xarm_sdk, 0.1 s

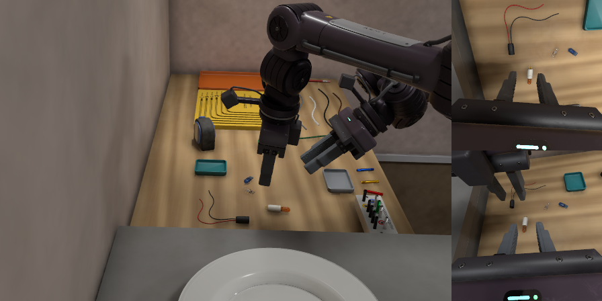R 509 31 955, 76 8 -65, 6 -100 -6, 31. L 594 63 948, 8 -10 -99, -14 -99 8, 34. Camera 682 918 1450, -1 -88 -47, -100 0 3
right.set_servo_cartesian([509.0, 30.7, 954.6, -174.7, -49.3, -0.8])
right.set_gripper_position(236)
left.set_servo_cartesian([594.2, 63.2, 948.0, 175.1, -5.4, -7.6])
left.set_gripper_position(263)

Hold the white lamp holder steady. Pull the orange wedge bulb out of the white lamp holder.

right.set_servo_cartesian([518.2, 52.6, 929.6, -177.3, -47.4, -3.8])
left.set_servo_cartesian([598.7, 48.0, 925.0, 177.8, 2.3, -7.2])
